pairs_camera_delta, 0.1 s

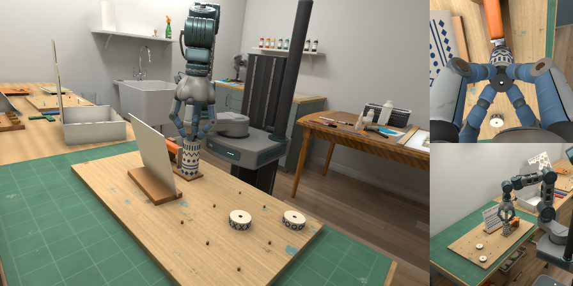R -64 -29 700, -10 93 34, 98 14 -10, 25, tips 0 -22 157, 22 0 158, 0 23 158, -23 0 157. Base. Camera 374, 10 -93 -34

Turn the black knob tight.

position x=+0 y=+0 z=+0 rotation rx=-2.9 ry=+27.1 rz=+10.0 grip=-16 thumb thumb_x=+0 thumb_y=+9 thumb_z=-4 index index_x=-15 index_y=+0 index_z=-7 middle middle_x=+0 middle_y=-15 middle_z=-7 ring ring_x=+13 ring_y=+0 ring_z=-5 | base forward=+0 left=+0 turn_left=+0.0
